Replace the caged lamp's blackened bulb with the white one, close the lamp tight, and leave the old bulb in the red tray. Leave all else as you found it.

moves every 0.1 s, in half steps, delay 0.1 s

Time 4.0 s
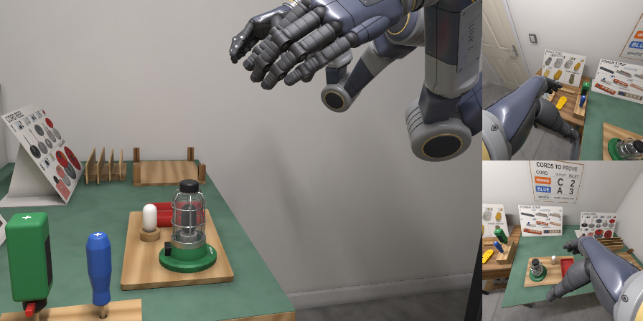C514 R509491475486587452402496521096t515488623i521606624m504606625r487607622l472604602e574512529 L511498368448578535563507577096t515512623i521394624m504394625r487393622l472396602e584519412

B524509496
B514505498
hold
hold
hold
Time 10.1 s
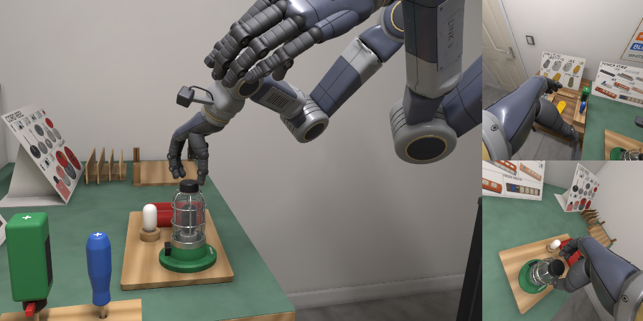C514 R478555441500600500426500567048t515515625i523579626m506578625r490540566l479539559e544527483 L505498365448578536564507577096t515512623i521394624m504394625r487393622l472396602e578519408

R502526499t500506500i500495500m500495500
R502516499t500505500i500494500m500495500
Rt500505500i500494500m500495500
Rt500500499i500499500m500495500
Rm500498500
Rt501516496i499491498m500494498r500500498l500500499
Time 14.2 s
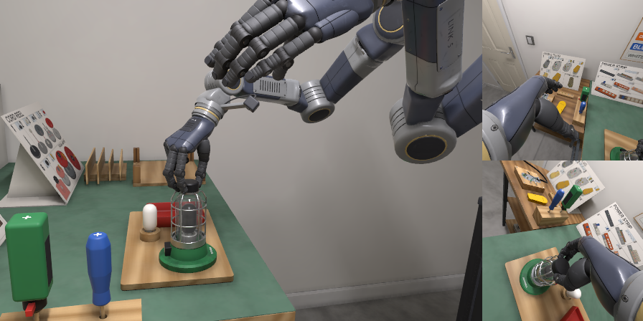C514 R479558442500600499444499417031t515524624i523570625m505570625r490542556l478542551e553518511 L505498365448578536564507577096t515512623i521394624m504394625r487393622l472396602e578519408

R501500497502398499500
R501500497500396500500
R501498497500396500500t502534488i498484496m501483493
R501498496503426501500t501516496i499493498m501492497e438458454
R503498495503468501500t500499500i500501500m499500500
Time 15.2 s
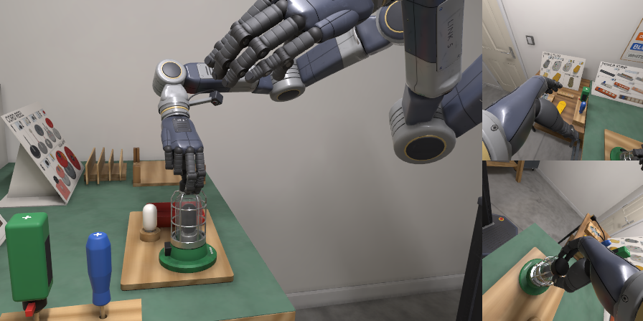C514 R478558442500600500539500408040t515519624i524574625m504574625r490542556l478542551e531504500 L505498365448578536564507577096t515512623i521394624m504394625r487393622l472396602e578519408

Rt500498500m502501500l500499503
R504496499t500501501l501498506
R504494499r500500502
R502494499500530500500r500500502l500500503
R502496499500572500500t500501500r500500502l500500502
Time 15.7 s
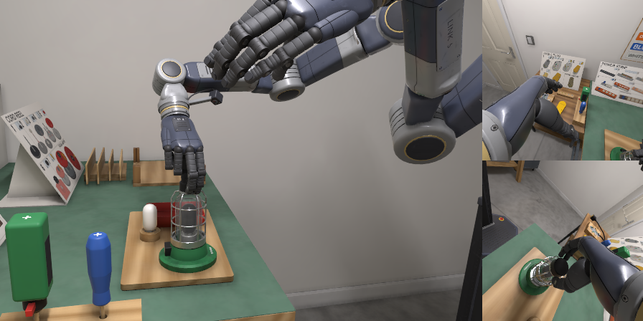C514 R478557441500600500537500407045t515516624i524576625m506576625r490540563l479539558e531504500 L505498365448578536564507577096t515512623i521394624m504394625r487393622l472396602e578519408

R504498501500596500500r500500502e570540552
R506498500500602500500r500500502
R506498498500600500500r500500502
R503498495500596500500
R501498496500592500500
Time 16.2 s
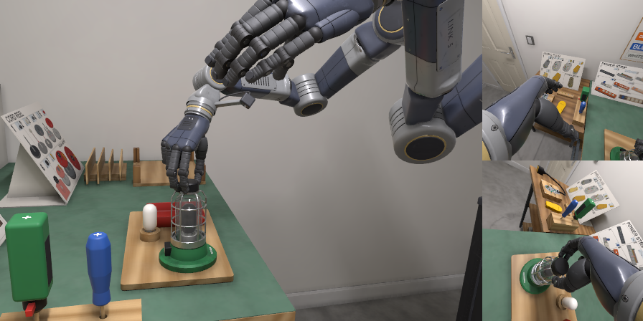C514 R478557442501600500450500413044t515517624i524576625m506576625r490540566l479539559e549514511 L505498365448578536564508577096t515512623i521394624m504394625r487393622l472396602e578519408

R501498497501592502500
R501500497503594501500
R504500499502598499500e500538449
R504500499502602499500
R502500499502604499500
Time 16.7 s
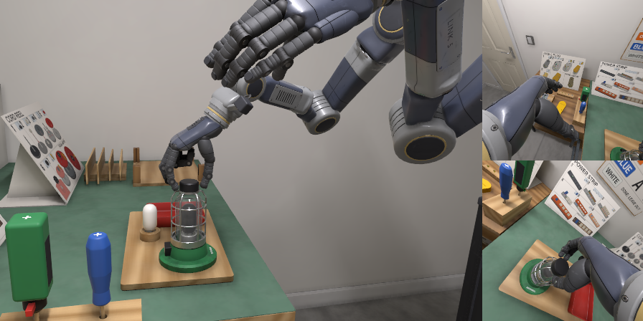C514 R478557441500600499401500485044t515517624i524576625m506576625r490540566l479539559e555525505 L505498365448578536564507577096t515512623i521394624m504394625r487393622l472396602e578519408

R502502499502604499500t500505500i500496500m500495500e452508428
R502504499502602499500
R504504501504586499500t500505500i500496500m500495500
R506504500504548499500t500499500i500496500m500495500
Rm499500500
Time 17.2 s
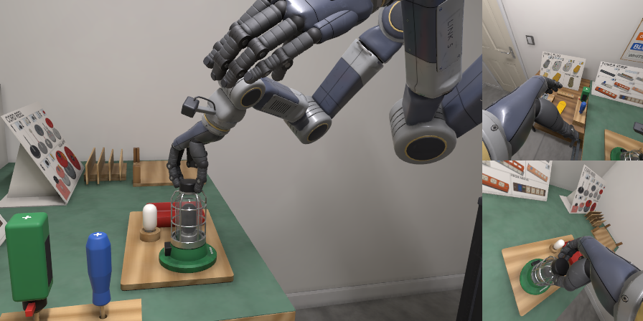C514 R478558441499600499424500565036t515521624i524572625m506572625r490540566l479539559e545528486 L505498365448578536564507577096t515512623i521394624m504394625r487393622l472396602e578519408

Ri500499500
Rt501513498i499496499m500494498r500500499
R504500499t502528493i498489498m500487496r500500497l500500498
Rt503535488i498484496m500483494l501500497
R502500499500484500500t502526492i499487497m500487496r500500497e503496514
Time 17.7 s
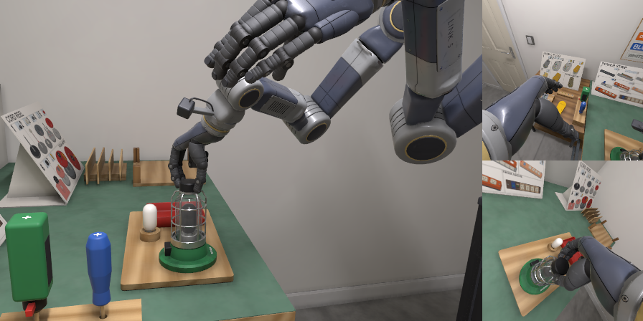C514 R478558442500600500426500567032t515523624i524571625m506571625r490540564l478539558e544527484 L505498365448578536564507577096t515512623i521394624m504394625r487393622l472396602e578519408

R502500499499444498500i499486496m500487495r500500497l501501497
R502500499499412498500t503529490i498485496m500485495e543504566
R502500499500400500500t504533487i497483495m500483493r500500497l500500498
R502500499498398501500t504536485i497482495m499482493r500500497l500500498e541488571
R501500497498398501500l500500498
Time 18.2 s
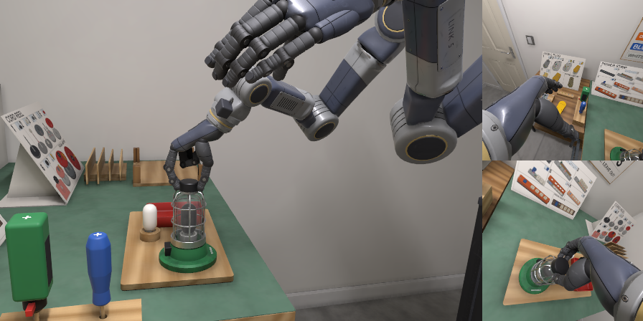C514 R478558442500600501400500507031t516524624i524570625m506570625r491540560l479540554e552528496 L505498365448578536564507577096t515512623i521394624m504394625r487393622l472396602e578519408

R501500497500400500500t503536486r499501498l500501498
R501500497500402500500r499501498
R501500497499406498500
R501500497499408498500t502536486r500501499l500501499
R501500497500406500500
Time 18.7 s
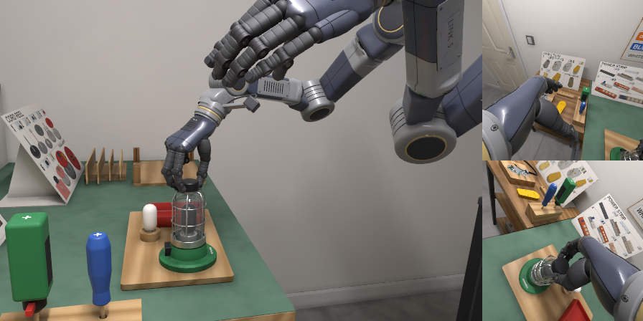C514 R478558442500600501441501419031t517524624i524570625m505570625r490541557l478541552e551515513 L505498365448578536564507577096t515512623i521394624m504394625r487393622l472396602e578519408

R503500497500402500500
R501500497499400498500t501536486r500501499
R501500497499398498500e420456451
R503500497500402500500t500529490i498485496m501486495
R503498495500434500500t500512498i499494499m501495499
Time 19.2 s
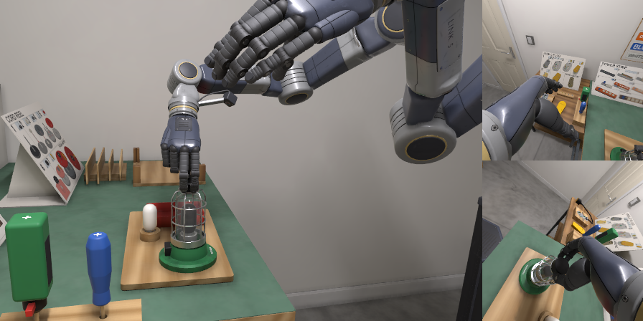C514 R478558442499600500520500402031t517524624i524570625m505570625r490542556l478541551e537507507 L505498365448578536564507577096t515512623i521394624m504394625r487393622l472396602e578519408

Rt500499500i500501500m500501500r500499500
Rt500498500i500502500m499502500
Rt499498500i500503500m499504500
Rt499497500i500504500m500504500
Rt498495500i500505500m501504500r500499504l501498502
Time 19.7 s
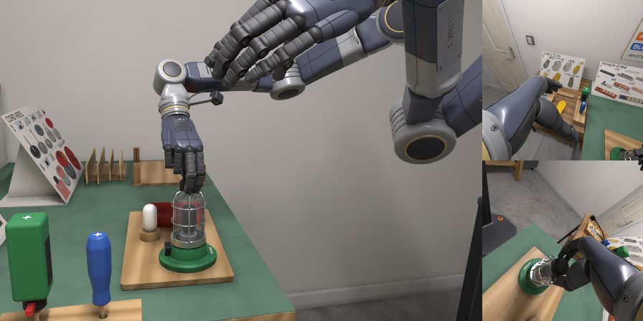C514 R478558442499600500539500408038t517520624i524573625m504573625r490541556l478541551e531504501 L505498365448578536564507577096t515512623i521394624m504394625r487393622l472396602e578519408

R504498499i500502500l500498505
Rt498498500m501502500r500499507l500498505
R504496499t499500500l500500503
R504494499500504500500r500500504l501500502
R504494499500538500500t500501500r500500502l501500502
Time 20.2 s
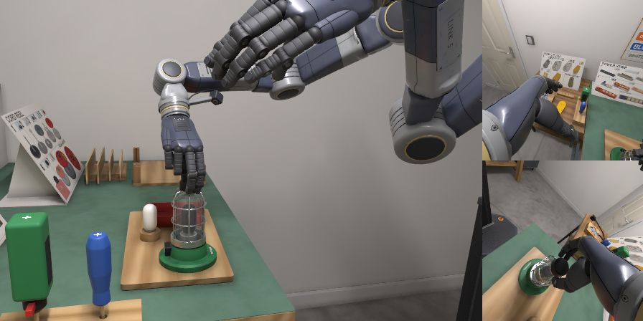C514 R478557441500600500539500408045t515516624i524576625m506576625r490540563l478539556e531504501 L505498365448578536564507577096t515512623i521394624m504394625r487393622l472396602e578519408

R502498499502578499500r500500502l500500502e555528549
R504498501502598499500l500500502
R504498499500600500500
R503496497499596503500e556528529
R503498495501592502500
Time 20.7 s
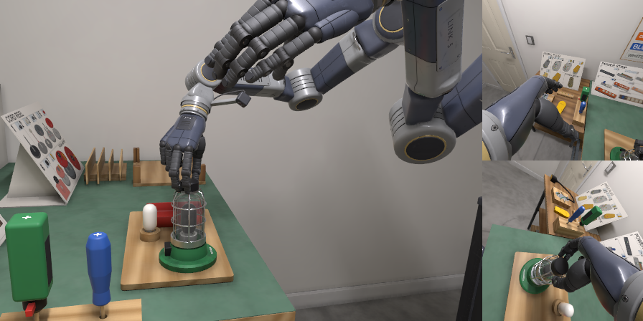C514 R478557442500600501464501407044t515517624i524576625m506576625r490540566l479539559e545511511 L505498365448578536564507577096t515512623i521394624m504394625r487393622l472396602e578519408

R503498495500590500500
R503498497500588500500
R502500499500590500500
R502500499500596500500
R502500499502602499500
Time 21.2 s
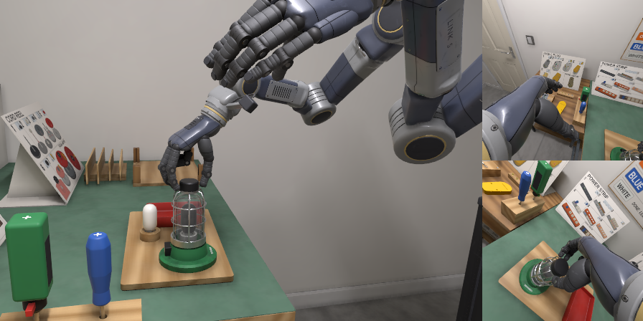C514 R478557441500600499406500466044t515517624i524576625m506576625r490540566l479539559e554520510 L505498365448578536564507577096t515512623i521394624m504394625r487393622l472396602e578519408

R502500499502604499500e465522427
R502502499504604499500t500505500i500495500m501496500
R503504501504604499500
R506506498502586499500t500505500i500495500m500496500e453496429
R506504498502546499500t500499500i500495500m500496500
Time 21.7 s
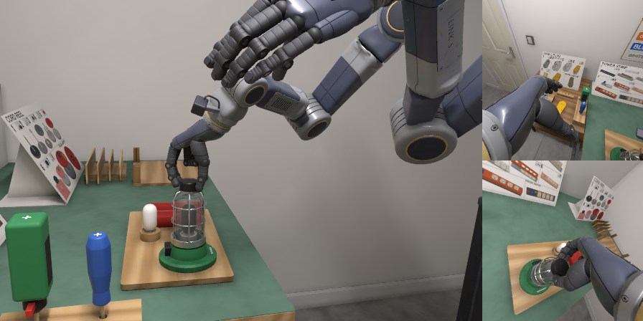C514 R478557441499600499422500562036t515521625i524571625m507573625r490540566l479539559e544526487 L505498365448578536564507577096t515512623i521394624m504394625r487393622l472396602e578519408

Ri500495500m500500501
R505500503501502497500t501512498i499496499m500495499r500500499
R506500500t502527493i498489497m499489496r500500497l500500498
Rt504539485i497482494m499482493l501500497
R504500501502484499500i497481494r500500497
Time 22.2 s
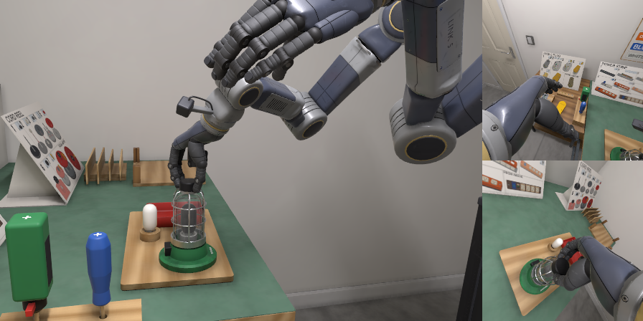C514 R478557441500600500426500567032t515524624i524570625m506571625r490540563l479539558e542525486 L505498365448578536564507577096t515512623i521394624m504394625r487393622l472396602e578519408

R503502501502446499500t504537485i497478493m500481493r500500497l501501497
R503502501499412498500i498478493r500500497e542502568
R503502501499400498500t502537485r500500497l500500498
R503502501499396498500r500500497l500500498e540484575
R502502499499396498500
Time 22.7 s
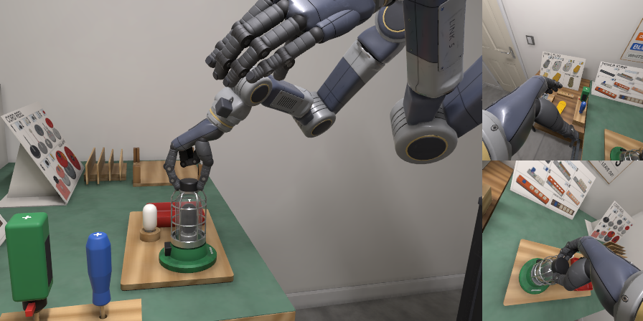C514 R478557441500600501400500508031t516524624i524569625m506571625r491540560l479540554e550526498 L505498365448578536564507577096t515512623i521394624m504394625r487393622l472396602e578519408

R502502499498398501500r500501498l500501498e512458566
R502502499498402501500
R502502499499406498500
R502502499499408498500i497480494r499501499l500501499
R502502499500410500500
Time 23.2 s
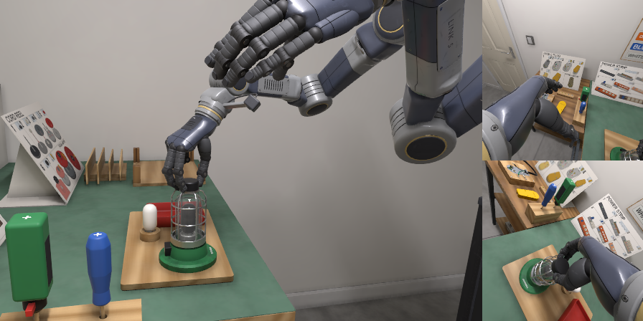C514 R479557442500600501434501425031t516524624i524569625m506571625r491541557l479541552e552514514 L505498365448578536564507577096t515512623i521394624m504394625r487393622l472396602e578519408

R501502497500406500500
R501502497500400500500t502537485r500502499
R501502497499396498500
R501502497499398498500t501532488i497483495m499484494e421458436
R501500496500432500500t500514497i499493499m500493498r500499500
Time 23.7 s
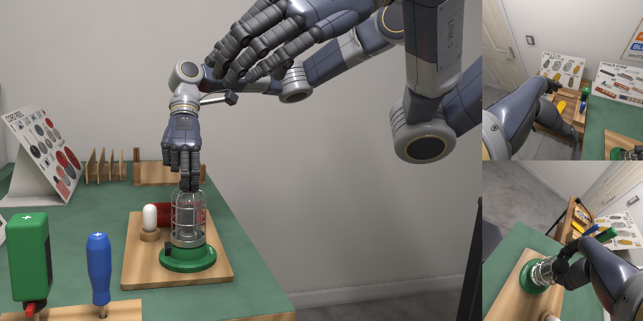C514 R478557442500600500528500404031t516524624i524569625m506571625r490543556l478542551e533503504 L505498365448578536564507577096t515512623i521394624m504394625r487393622l472396602e578519408

R503500495500472500500t500499500i500501500m500501500
Rt499498500i500502500m500502500
Rt499498500i500503500m500504500
Rt499497500i500504500m500504500
Rt499494500i500507500m500505500r500499502l500499503
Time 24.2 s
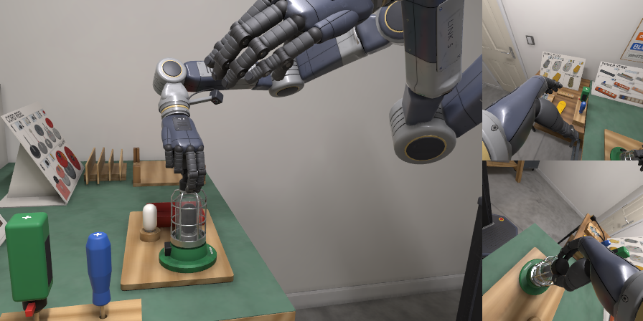C514 R478557442500600500539500408037t517520625i524571625m506574625r490542556l478542551e531502502 L505498365448578536564507577096t515512623i521394624m504394625r487393622l472396602e578520408

Rt499496500i500507500m500502500r500499506
Rt499498500i499503500r500499505l501497504
Rt499501500i499499500l501499504
Rr500500502l500500503
R502496499i500499500r500500502l500500503
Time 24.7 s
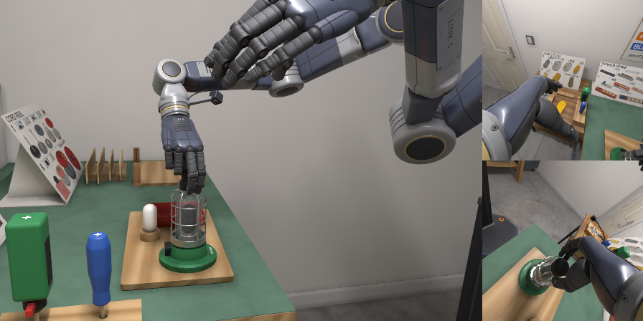C514 R478557442500600500539500408045t515517625i523577625m506577625r490540562l479539557e531502502 L505498365448578536564507577096t515512623i521394624m504394625r487393622l472396602e578519408

R502494499501504502500r500500502
R502494499501534502500r500500502
R504498499500576500500r500500502l500500501e553526550
R504498499500598500500r500500502
R504496499500600500500
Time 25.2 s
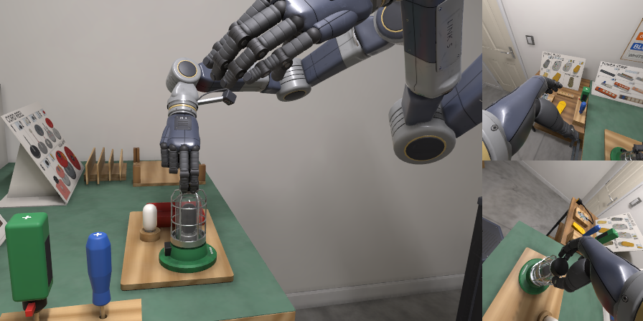C514 R478557442500600501493501400044t515517625i524576625m506576625r490540565l478539559e541507511 L505498365448578536564507577096t515512623i521394624m504394625r487393622l472396602e578519408

R504496499500596500500
R503498497500590500500
R503500495500586500500
R503500495500586500500
R501498497501590502500
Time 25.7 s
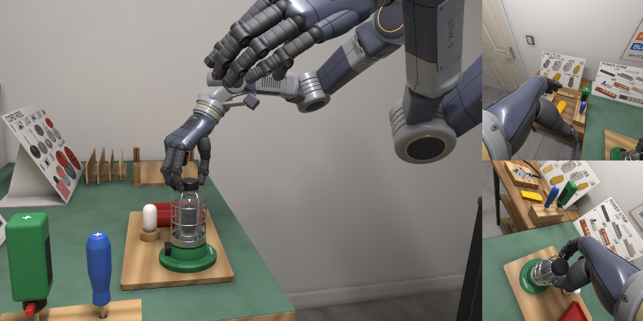C514 R478557442501600500425501434044t515517625i524576625m506576625r490540566l478539559e551512515 L505498365448578536564507577096t515512623i521394624m504394625r487393622l472396602e578519408

R502498499503596501500e497542454
R502498499502600499500
R502500499502602499500e467530429
R502502499502604499500t500505500i500495500m500495500
R502504499502604499500e448508416
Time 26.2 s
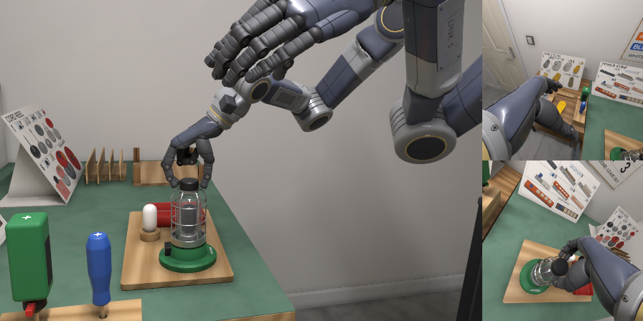C514 R478556441500600499402500519044t515517625i524576625m506576625r490540566l478539559e550523502 L505498365448578536564507577096t515512623i521394624m504394625r487393622l472396602e578519408

R504506501504594499500t500505500i500495500m500495500
R506502500504556499500t500505500i500495500m500495500
Rt501500500i500495500m500501500
Rt501508498i500496499m500496498
Rt503523493i499490497m500489496r500500498l501500498
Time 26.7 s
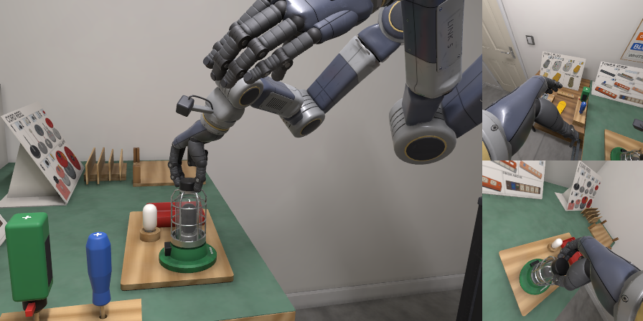C514 R478557441500600500426500567035t515522625i524570626m506572625r490540566l478539559e541524487 L505498365448578536564507577096t515512623i521394624m504394625r487393622l472396602e578519408

R504502499502490499500t504536487i497483495m499482494r500500497
R502502499502454499500t504537485i497481494m499481493l501501497e519498538
R502500499499416498500t504537485i497480494r500500497
R503500501499400498500t503537485r500500497l500500498e547494581
R503502501498398501500r500500497l500500498
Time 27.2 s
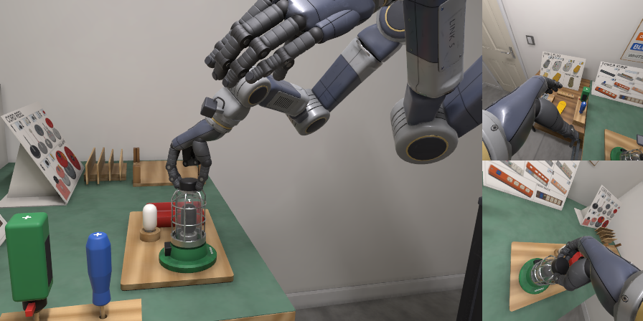C514 R478557441500600501405500530031t516524624i524570625m505571624r490540562l479540556e546524495 L505498365448578536564507577096t515512623i521394624m504394625r487393622l472396602e578519408

R502502499497398499500r500500497l500500498e531470574
R502502499499398498500
R502502499500402500500t502537485r500501497l500501498
R502502499500408500500
R502502499499412498500
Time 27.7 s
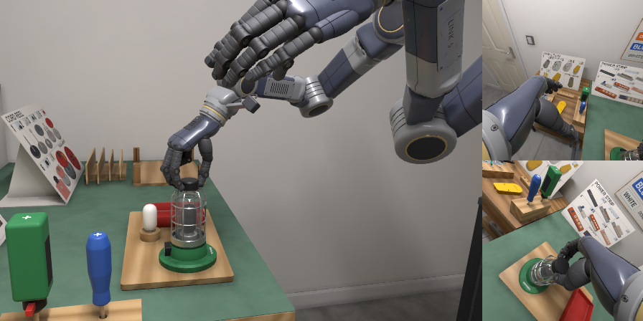C514 R478557442499600501425500434031t516524624i524570625m505570624r490541558l479541553e551512515 L505498365448578536564507577096t515512623i521394624m504394625r487393622l472396602e578519408

R501502497499414498500r499501499l500501498
R501502497499412498500
R501500497499408498500
R501502497500402500500t501537485r500501499
R501502497500398500500e424466439
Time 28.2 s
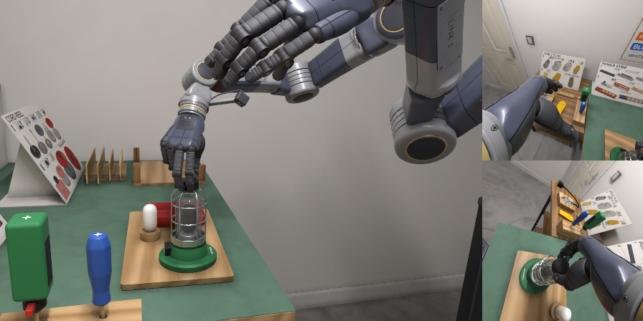C514 R478557442499600501490501400031t516524624i524570625m505570624r490542557l478542551e542506513 L505498365448578536564507577096t515512623i521394624m504394625r487393622l472396602e578519408

R501500497499414498500t500523493i498488497m500489497
R503500495499452498500t500504500i500498500m500498500r500500501
Rt500499500i500501500m500501500r500499501
R503500497t500498500i500503500m500503500
Rt499498499i500504500m500505500
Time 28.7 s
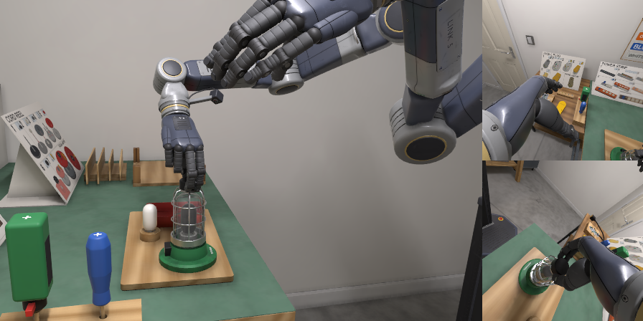C514 R478557442500600500539500408034t517521625i524571625m505571624r490542557l478542551e531501502 L505498365448578536564507577096t515512623i521394624m504394625r487393622l472396602e578519408

Rt499494500i500505500m500507501r500500501l500499501
Rm501508501r500500503l500499503
Rt499497500i500502500m501507501r500499504l500499503
Rt499500500l501499505
R504494499m500498500r500499505
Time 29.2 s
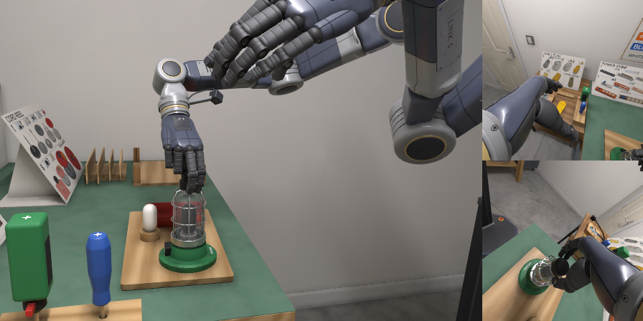C514 R478557442500600500539500408047t515516624i524576625m506581625r490541561l478540554e530501502 L505498365448578536564507577096t515512623i521394624m504394625r487393622l472396602e578519408

R504492499500516500500t500501500m500496500l500500503
R502494499501556502500r500500504l500500502e537516540
R503498501501588502500l500500502
R504498501500598500500e565524554
R506498498500596500500e560526539
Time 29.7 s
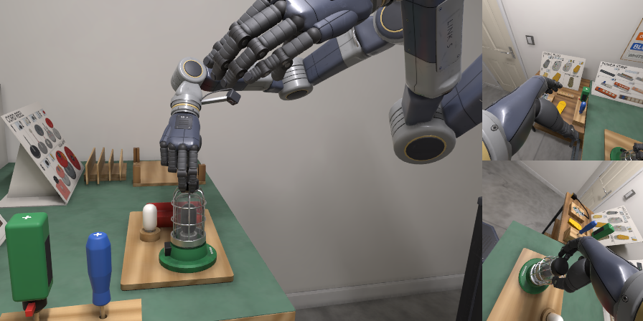C514 R478557442500600501493501400045t515517624i524576625m506577625r490540566l478540558e538504510 L505498365448578536564507577096t515512623i521394624m504394625r487393622l472396602e578519408

R503498497500590500500l500499501e553538518
R503498495500586500500
R501498496500586500500
R501500497501588502500l501500500
R502500499501592502500
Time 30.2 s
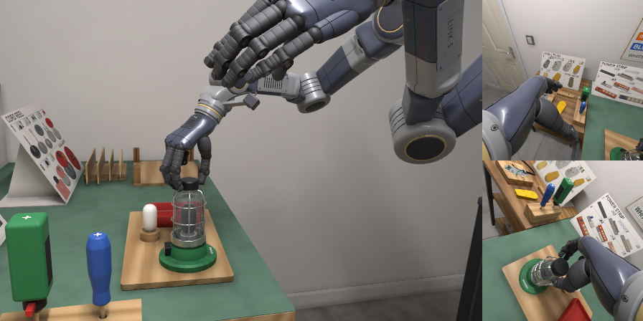C514 R478556442500600500416500446044t515517624i524576625m506577625r490540566l478539560e552515514 L505498365448578536564507577096t515512623i521394624m504394625r487393622l472396602e578519408

R504498499500598500500
R502498499502602499500
R502500499504604499500e459524423
R502504499504604499500t500505500i500495500m500495500
R504506499502602499500e448504416
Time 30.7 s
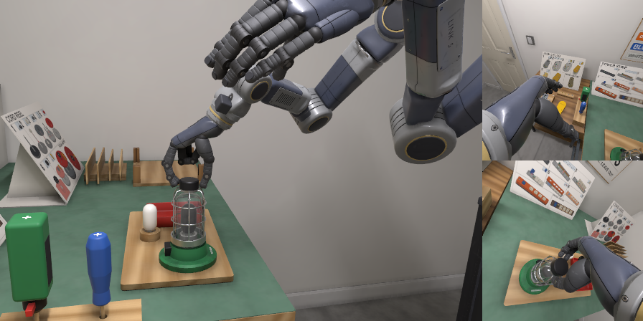C514 R478556442500600500404500527044t515517624i524576625m506576625r490540566l479539559e549524500 L505498365448578536564507577096t515512623i521394624m504394625r487393622l472396602e578519408

R506506498502580499500i500495500m500495500
R504500501504538499500t500504500i500495500m500495500
Rt500499500i499495500m500499500
R506502500501502497500i499495500
R506502500t501514497i499494498m500493497r500500499l500500499
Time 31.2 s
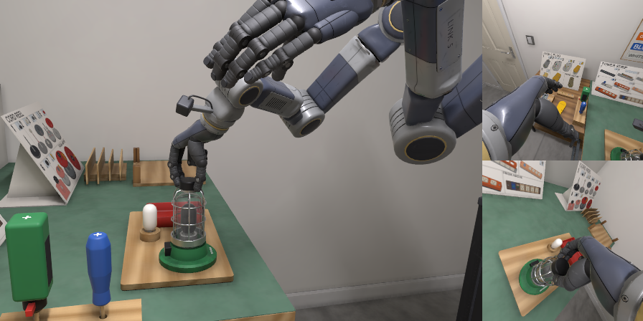C514 R478557441500600500426500567036t515520624i524570626m506572626r490540566l479539559e541524487 L505498365448578536564507577096t515512623i521394624m504394625r487393622l472396602e578520408

Rt503529492i498486496m499485495r500500497l500500497
R504502501499476498500t504539485i497480493m499481492
R504502501499436498500m499482493r500500497l501500497e531502553
R504502499500406500500t503538485i497479494m500482493r500500497l501501498
R503502501500398500500m500481493l501501498e546490579
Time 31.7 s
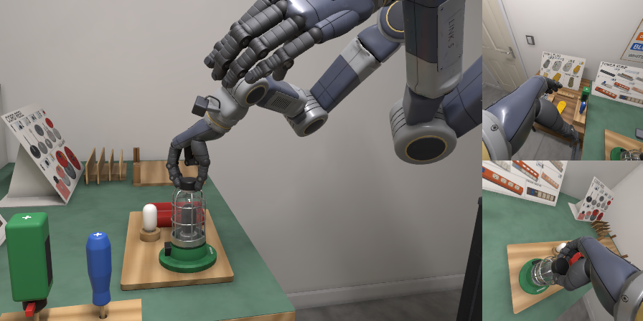C514 R478557441500600500409500541031t516524624i524569625m505570625r490540562l479539556e544524492 L505498365448578536564507577096t515512623i521394624m504394625r487393622l472396602e578519408

R502502499499396498500r500500497l500500498
R502504499499396498500e524464572
R502504499500400500500t502537485r500501497l500500498
R504504499500404500500
R502504499499408498500
